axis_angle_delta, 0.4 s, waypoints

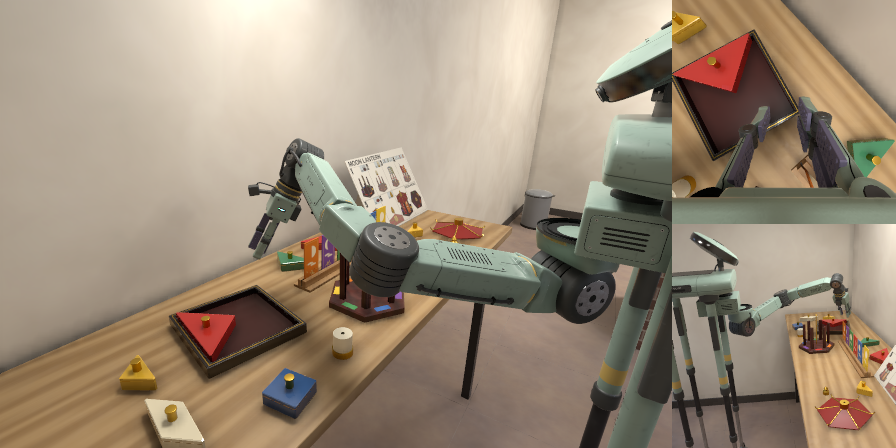R 860 155 149, 33 34 -88, 70 -71 -1, 36. Base. Camera 230 751 517, 53 -78 -34, -83 -56 0

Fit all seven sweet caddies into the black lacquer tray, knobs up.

position: 2.0 -14.8 -0.4; rotation: -0.38 0.32 -0.87 2.3
